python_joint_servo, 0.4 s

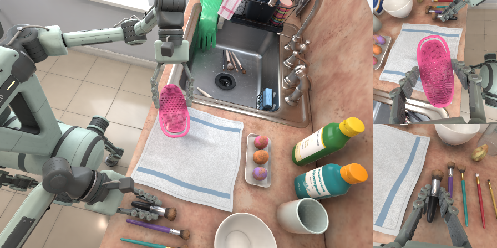R joints 90 50 -68 119 -122 91 65, 617 -183 25, 72 -3 -70, -4 -100 0, 20. L joints 84 34 -40 88 95 -99 -15, 601 94 118, 22 -60 -77, -94 -34 0, 77. Torso joints 229. Camera 655 -224 591, 0 48 -88, 97 21 11
right.servo_j([1.571, 0.876, -1.191, 2.077, -2.136, 1.594, 1.127])
right.gripper.move(0.020)
left.servo_j([1.473, 0.599, -0.690, 1.536, 1.663, -1.723, -0.265])
left.gripper.move(0.077)
torso.move(0.229)

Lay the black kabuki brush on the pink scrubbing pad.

right.servo_j([1.635, 0.849, -1.147, 2.028, -2.066, 1.641, 1.077])
right.gripper.move(0.000)
left.servo_j([1.471, 0.594, -0.692, 1.530, 1.664, -1.723, -0.275])
left.gripper.move(0.068)
